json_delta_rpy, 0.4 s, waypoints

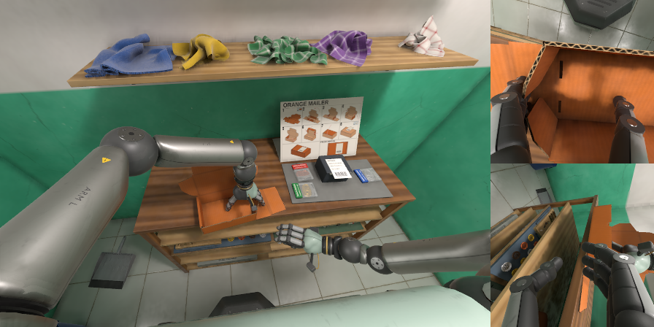R 365 -178 802, 40 85 -34, 15 30 94, 30, tips 0 -25 145, 23 24 147, 0 23 147, -23 24 147. L 513 -55 822, 2 -1 -100, -18 98 -1, 126, tips 0 76 145, 23 -74 147, 0 -74 147, -23 -74 147. Base. Head -7 48. Camera 134 -12 1505, 66 -8 -74, -12 -99 0

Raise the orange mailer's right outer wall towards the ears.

{"right": {"position": {"x": 9.6, "y": 19.6, "z": -52.5}, "rotation": {"roll": 6.8, "pitch": -3.3, "yaw": -0.4}, "thumb": {"thumb_x": 0.0, "thumb_y": 0.3, "thumb_z": 0.0}, "index": {"index_x": 0.0, "index_y": -0.3, "index_z": -0.1}, "middle": {"middle_x": 0.0, "middle_y": 0.1, "middle_z": -0.1}, "ring": {"ring_x": 0.0, "ring_y": -0.3, "ring_z": -0.1}}, "left": {"position": {"x": -0.6, "y": 0.2, "z": 0.5}, "thumb": {"thumb_x": 0.0, "thumb_y": -0.7, "thumb_z": 0.2}, "index": {"index_x": 0.0, "index_y": 0.1, "index_z": 0.1}, "middle": {"middle_x": 0.0, "middle_y": 0.1, "middle_z": 0.1}, "ring": {"ring_x": 0.0, "ring_y": 0.1, "ring_z": 0.1}}, "base": {"forward": 0.1, "left": 0.0, "turn_left": 0.0}}
